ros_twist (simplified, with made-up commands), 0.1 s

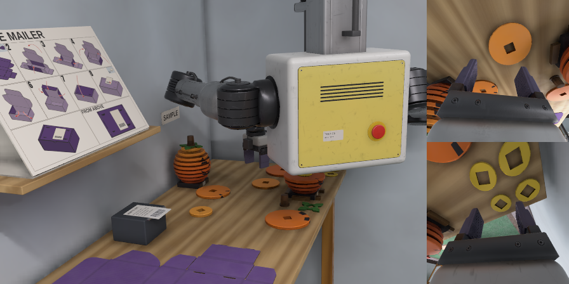R 555 -238 65, 0 0 -100, 58 -82 0, 64. L 536 45 87, -1 0 -100, -93 -37 1, 74. Base. Camera -1103 532 592, 95 -19 -24, -21 -98 -5

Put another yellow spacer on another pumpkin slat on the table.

right_twist: {linear: {x: 0.071, y: -0.111, z: -0.024}, angular: {x: -0.02, y: -0.02, z: -1.74}}
right_gripper: {position: 0.064}
left_twist: {linear: {x: 0.217, y: 0.001, z: -0.045}, angular: {x: 0.03, y: 0.07, z: -0.74}}
left_gripper: {position: 0.074}
cmd_vel: {linear: {x: 0.000, y: 0.000}, angular: {z: 0.00}}
